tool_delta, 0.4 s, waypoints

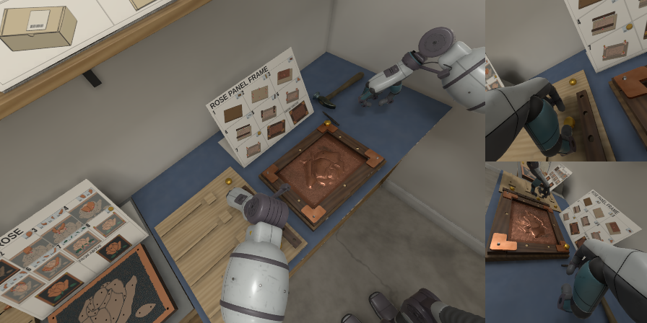R 397 702 643, -1 100 0, -100 -1 1, 11, tips 24 36 133, 26 81 135, 8 54 93. L -120 777 285, -3 100 4, 81 5 -58, 20, tips 24 -30 134, 25 -87 135, 9 -55 93. Base. Camera 1607, -14 84 53, 99 16 0

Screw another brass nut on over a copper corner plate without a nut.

R501500500500500500499t500500500i500500500m500500500 L498502523500499500501t500500500i500500500m500500500 B500500500
